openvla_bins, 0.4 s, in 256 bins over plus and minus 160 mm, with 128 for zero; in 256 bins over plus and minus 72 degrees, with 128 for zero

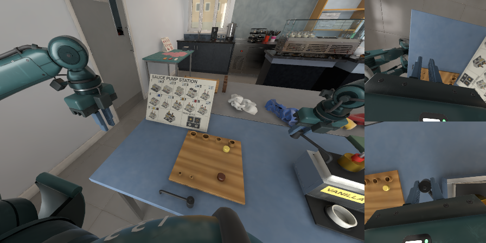R 452 42 480, 8 53 84, 97 15 -19, 27. L -245 11 399, 0 78 63, 34 -59 73, 17. Base. Camera 519, 0 -78 -63

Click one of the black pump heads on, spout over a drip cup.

182 125 78 127 140 137 0 128 128 128 128 128 128 40 128 128 128
